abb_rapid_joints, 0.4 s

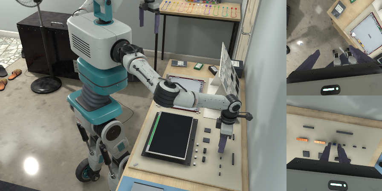R joints 96 106 -112 82 -89 73 -148, 242 -677 38, 0 0 -100, -82 -57 0, 28. L joints 117 27 -96 85 -67 98 -121, 475 119 313, 0 0 -100, 0 -100 0, 128. Torso joints 392. Base. Camera -660 -1162 1003, 53 62 -58, 77 -64 1
T_ROB_R: MoveAbsJ [95.6,105.7,-112.0,82.1,-89.1,73.3,-148.4], vmax, fine, tool0;
T_ROB_R: g_MoveTo 28.1;
T_ROB_L: MoveAbsJ [116.7,26.8,-96.2,85.5,-66.7,97.8,-121.0], vmax, fine, tool0;
T_ROB_L: g_MoveTo 128.0;
Set_torso [392.2];
Set_base [0.0,0.0,0.0];

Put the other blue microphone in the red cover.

T_ROB_R: MoveAbsJ [95.2,105.2,-113.0,81.7,-88.7,71.9,-148.5], vmax, fine, tool0;
Set_base [0.0,-0.1,0.0];
